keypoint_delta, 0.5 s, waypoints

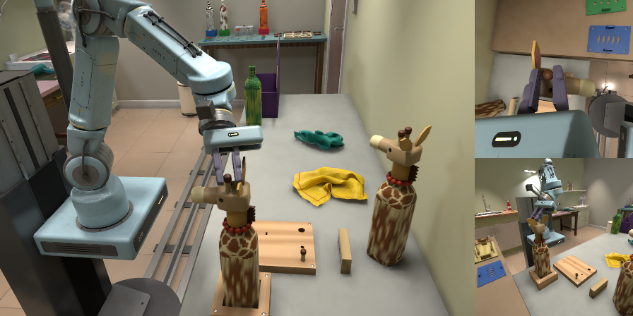R -43 318 503, 9 61 -78, -99 -2 -13, 19. Camera 666, -3 49 87, 100 6 0

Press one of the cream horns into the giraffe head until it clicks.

R502472502483499496519500501
